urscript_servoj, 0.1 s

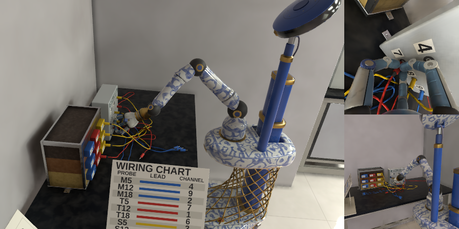R joints 21 43 29 101 45 -29 7, 746 -30 56, 83 -15 -54, 11 -90 43, 5, tips 0 -13 134, 4 2 130, -10 10 134. Torso joints 467. Base. Camera 710 1411 990, -17 -85 -50, -99 15 7
servoj([0.3582, 0.7524, 0.5074, 1.7544, 0.7882, -0.5041, 0.1304])
rq_move(245)
set_thumb([0.000, -0.013, 0.134])
set_index([0.004, 0.002, 0.130])
set_middle([-0.010, 0.010, 0.134])
set_torso([0.467])
set_base([0.000, 0.000, 0.0000])

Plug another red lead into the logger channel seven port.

servoj([0.3667, 0.7451, 0.5164, 1.7747, 0.7725, -0.5145, 0.1458])
rq_move(255)
set_thumb([0.000, -0.010, 0.132])
set_index([0.008, 0.004, 0.132])
set_middle([-0.007, 0.005, 0.132])
set_base([0.000, 0.000, -0.0002])
